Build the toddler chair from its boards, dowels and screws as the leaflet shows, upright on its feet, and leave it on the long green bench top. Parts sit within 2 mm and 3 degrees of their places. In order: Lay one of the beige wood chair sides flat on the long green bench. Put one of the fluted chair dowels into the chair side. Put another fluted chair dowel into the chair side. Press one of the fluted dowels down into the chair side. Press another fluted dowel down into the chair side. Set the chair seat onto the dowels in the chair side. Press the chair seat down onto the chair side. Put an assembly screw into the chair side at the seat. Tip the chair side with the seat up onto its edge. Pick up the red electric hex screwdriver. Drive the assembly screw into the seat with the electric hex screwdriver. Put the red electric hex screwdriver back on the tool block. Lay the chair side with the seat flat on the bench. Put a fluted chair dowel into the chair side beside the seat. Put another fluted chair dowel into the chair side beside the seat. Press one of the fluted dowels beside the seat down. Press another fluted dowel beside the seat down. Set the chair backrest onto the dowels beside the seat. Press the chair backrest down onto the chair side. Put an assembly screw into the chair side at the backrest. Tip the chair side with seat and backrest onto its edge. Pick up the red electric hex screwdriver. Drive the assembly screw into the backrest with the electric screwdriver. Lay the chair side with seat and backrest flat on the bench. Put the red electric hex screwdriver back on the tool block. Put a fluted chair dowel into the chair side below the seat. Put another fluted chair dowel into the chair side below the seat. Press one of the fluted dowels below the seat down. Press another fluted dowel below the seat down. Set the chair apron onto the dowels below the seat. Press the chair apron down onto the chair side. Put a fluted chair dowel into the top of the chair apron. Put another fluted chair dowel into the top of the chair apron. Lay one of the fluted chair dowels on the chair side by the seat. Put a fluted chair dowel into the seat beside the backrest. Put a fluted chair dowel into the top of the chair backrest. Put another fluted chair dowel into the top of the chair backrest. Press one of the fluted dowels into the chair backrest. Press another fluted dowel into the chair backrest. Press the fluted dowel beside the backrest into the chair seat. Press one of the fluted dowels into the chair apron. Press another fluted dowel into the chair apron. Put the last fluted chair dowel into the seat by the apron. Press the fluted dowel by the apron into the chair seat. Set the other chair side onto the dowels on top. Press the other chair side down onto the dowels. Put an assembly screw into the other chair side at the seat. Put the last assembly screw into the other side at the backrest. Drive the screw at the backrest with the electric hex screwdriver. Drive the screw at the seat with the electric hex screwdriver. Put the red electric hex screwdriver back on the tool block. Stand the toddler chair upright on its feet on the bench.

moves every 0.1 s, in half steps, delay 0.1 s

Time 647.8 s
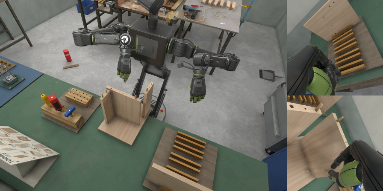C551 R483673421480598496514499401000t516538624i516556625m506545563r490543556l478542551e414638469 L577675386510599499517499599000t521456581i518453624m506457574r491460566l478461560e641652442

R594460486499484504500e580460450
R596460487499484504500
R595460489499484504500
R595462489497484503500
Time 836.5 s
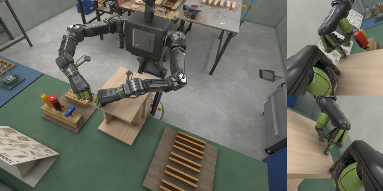C551 R440667375528593476553465423000t521544580i517546624m506544574r490540566l477538560e402637475 L456668369462592504592537511000t521456580i517451625m506456574r490460567l478461559e555660404

Ri499506502
Ri499505502
R510506508i499505502 L512508507
R538496524e490482513 L535496520i500501500
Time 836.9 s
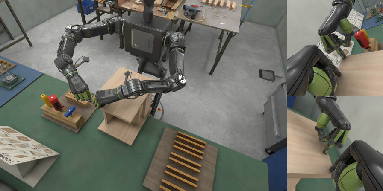C551 R440667374528593476553464423000t521544580i517548625m506544574r490540566l477538560e402637476 L455668369462593504592537511000t521456580i517453624m506456574r490460567l478461559e555660403

R569486543e487466523 L564488539
R591484554e491458522 L586486550501500498500
R597488554i500499500e501454513 L595488553i500499500
R598494552i500499500 L596492551
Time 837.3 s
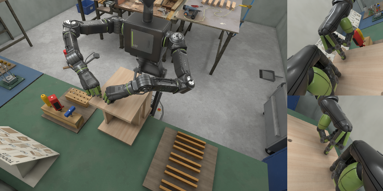C551 R454666382527593477553465423000t521544580i517550625m506544574r490540566l477538560e399631480 L468666376464593504593536511000t521456580i518455624m506456574r490460567l478461559e568662404

R594496551i500498500 L592496550503502499500
R593500548 L588498548503502497500
R593500548502498501500e545420490 L589496547e589494531
R596500551 L590496549
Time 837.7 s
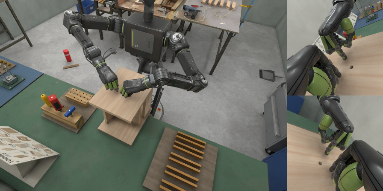C551 R474666392527594477553466423000t521544580i517548624m506544574r490540566l477538560e403618481 L488666386465593504593535511000t521456580i518455623m506456574r490460567l478461559e588664408

R598498552i500499500 L592496550501500498500
R593500552504498500500e654358502 L590496549501500496500
R584500549i500500501e665386508 L586496548
R573510544502502501500e640432507 L579502545
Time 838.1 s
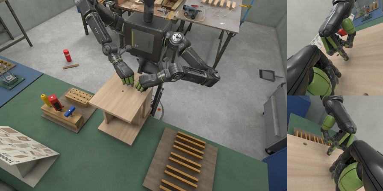C551 R495665402526594479554467423000t521544580i517547624m506544574r490540566l477538560e427590481 L507666396466594505594533512000t521456580i518455623m506456574r490460567l478461559e607661418

R559518535e604466499 L572508542501502498500
R532534522e564494485 L543524526
R509548510e533514472 L514540512
R500556504e513522467 L500538504
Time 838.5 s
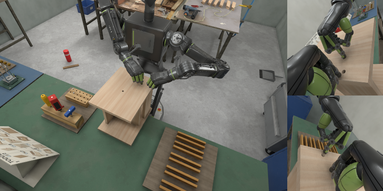C551 R505667407527593476553465423000t521544580i517547624m506544574r490540566l477538560e450579482 L520668403465594504593534511000t521457580i518455623m506456574r490460567l478461559e623656430

R500558500i500502501e508524469 L500540506504502495500
R501502492502500501500e504498501 L499502493502500501500i499497501
R499504491502500501500e502498501
Ri500498499 Li499497501
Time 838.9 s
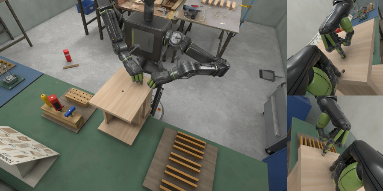C551 R505667407528593474552463423000t521544580i517550625m506544574r490540566l477538560e449580481 L520668402464593504593535512000t521456580i518454624m506456574r490460567l478461559e624655432

L497502501499500497500i499497501
Ri499500500
R492502499i499502501 L491498494i500497501
R478490478i500501500e446522489 L474486474501502498500
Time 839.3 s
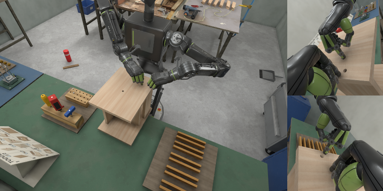C551 R506667406528592474552463423000t521544580i517549625m506544574r490540566l477538560e450580481 L520668402465593503593535512000t521456580i517453624m506456574r490460567l478461559e624655432

R463482453504498501500i500499500e405546479 L456478448
R451484429504498501500 L447484429501500496500i500501500
R450496420504500501500 L451496422501500496500
R458510432504500501500 L461508430501502496500
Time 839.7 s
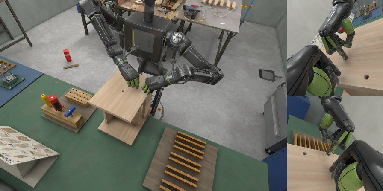C551 R498665395527594477554466423000t521544580i517548624m506544574r490540566l477538560e433589477 L512665389466594505594533511000t521456580i517451625m506456574r490460567l478461559e612660421

R473524455 L475518449
R490536481 L489532478
R496552499i500501500 L501540498
R496558500 L504544501
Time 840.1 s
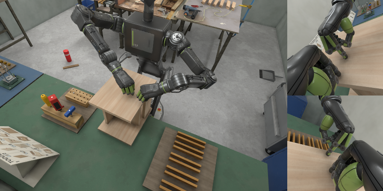C551 R493667386528593477553465423000t521544580i518545624m506544574r490540566l477538560e422606470 L507668380466594505594534510000t521456580i517452625m506456574r490460567l478461559e602663415

R493560495 L499546502
R495562491 L495548502
R496506488502500501500i499502501 L496506488503500499500
R495506491502500501500 L496504488501500498500i501505498
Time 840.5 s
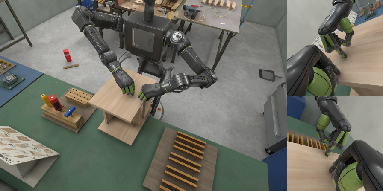C551 R493667386529593475553463424000t521544580i518545623m506544574r490540566l477538560e421608469 L508668381464593503593536511000t521456580i516447626m506456574r490460567l478461559e604664416

Ri500501501
Ri500501500 L499506504i500503499
Li499500500
R500504506i499503501
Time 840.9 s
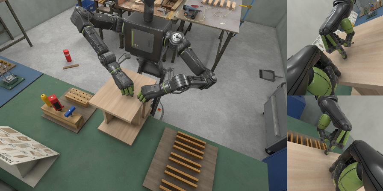C551 R493667384529593475553463423000t521544580i518547624m506544574r490540566l477538560e421608469 L507668379464593503593536511000t521456580i517452624m506456574r490460567l478461559e603664416

R487494523i499502501 L485498520501500498500i500503499
R471482546i499503501 L463486543i500502500
R451480562502500501500 L442482563501502498500i500502499
R438486570i500499500 L432486572i500501500
